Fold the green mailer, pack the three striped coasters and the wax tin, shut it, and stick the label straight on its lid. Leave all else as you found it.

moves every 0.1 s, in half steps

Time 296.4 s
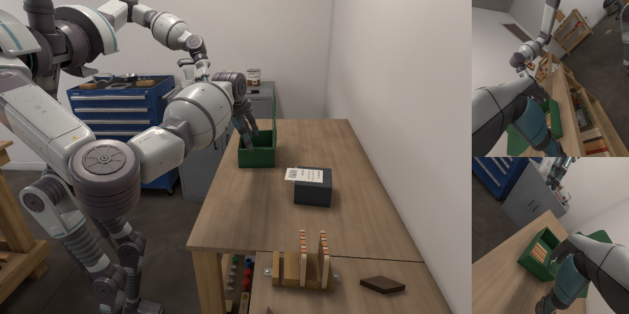C527 R503605487533594497509500600100t521498653i530618655m506618655e432567365 L462587566528595486493516598119t521514652i530370653m506370654e362490652

R499500386496502473500i500501500m500501500e427486405
R499500386496502473500
R499500386497502474500m500501500
R502498386497502474500
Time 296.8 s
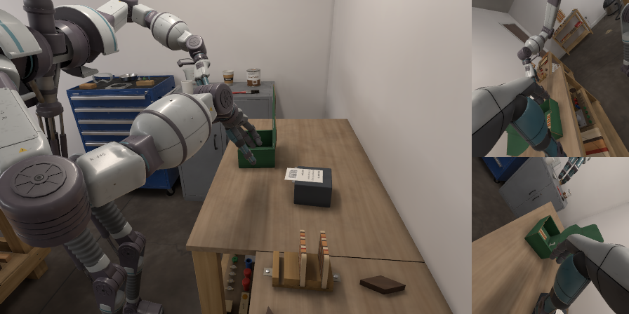C527 R504604463551586494511500599101t521497653i530619655m506619655e415564346 L462587566528595486493516598119t521514652i530370653m506370654e362490652

R499502386494502474500t500499500i500501500m500501500
R502500386494502474500i499500500
R500500388496502473500i500501500m500501500
R502502386496502473500
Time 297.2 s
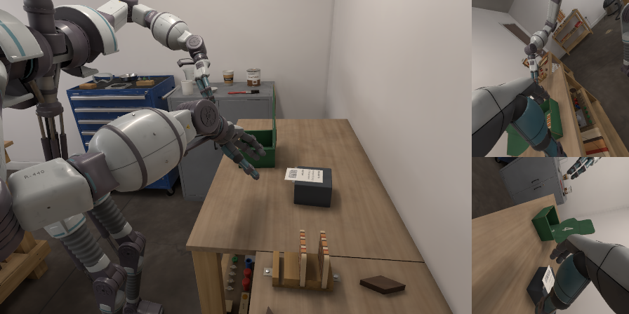C527 R505603440566575491512501599103t521496653i530620655m506619655e396561332 L462587566528595486493516598119t521514652i530370653m506370654e362490652

R499502386496502473500t500499500i500501500m500501500
R500500385496502473500
R500502388497502474500m500501500
R502502386497502474500
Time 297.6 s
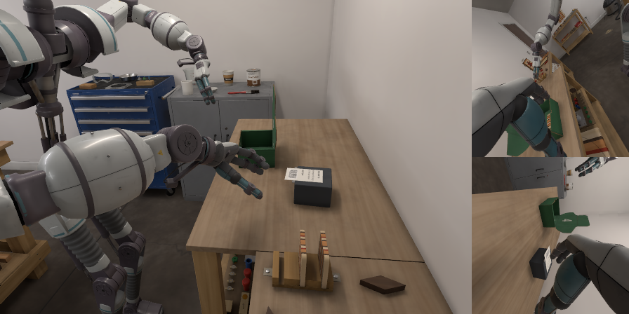C527 R505603416579560489514501599105t521495653i530621655m506620655e377555321 L462587566528595486493516598119t521514652i530370653m506370654e362490652

R502502386496502473500t500499500i500501500m500501500
R502500386496502473500t501500500i500501500
R502502386496502473500t500499500m500501500
R503506388496502473500m500501500
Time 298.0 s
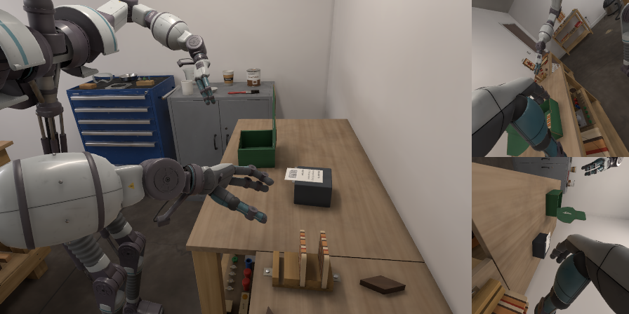C527 R506602392589544487515500599106t521495653i530622655m506621655e362547316 L462587566528595486493516598119t521514652i530370653m506370654e362490652

R504530402497502477500t500499500
R506556424496502482500
R505554455497502490500
R505526481
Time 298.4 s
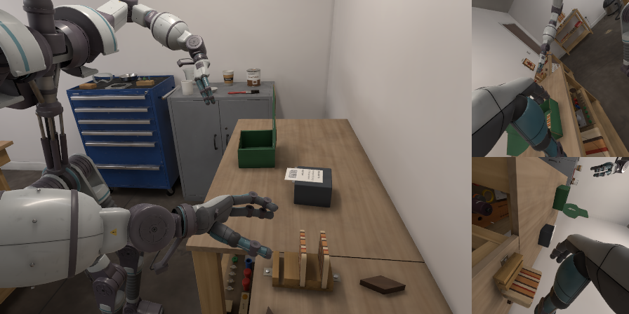C527 R506611376594532485516500599107t521494653i530622655m506622655e356549315 L462587566528595486493516598119t521514652i530370653m506370654e362490652

R503502498
hold
hold
R500500500
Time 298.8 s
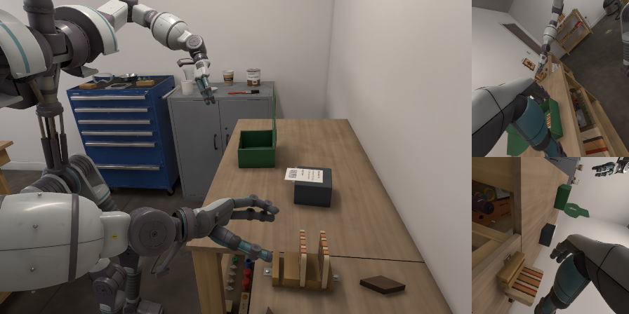C527 R507611376594531485516500599107t521494653i530622655m506622655e356550316 L462587567528595486493516598119t521514652i530370653m506370654e362490652

hold
hold
hold
hold
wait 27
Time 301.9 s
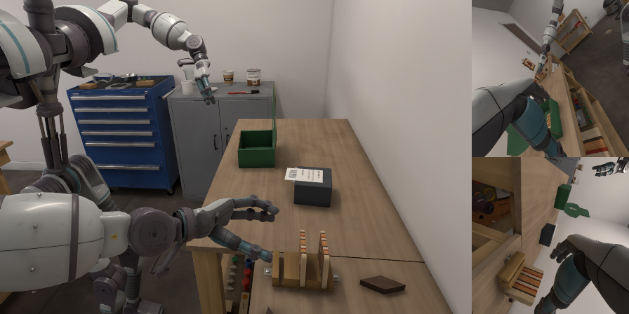C527 R507611375594531485516500599107t521494653i530622655m506622655e356550316 L462587566528595486493516598119t521514652i530370653m506370654e362490652

R523528497t500501500
R545554495
R556560494i500499500m500499500
R557546491t500501500i500498500
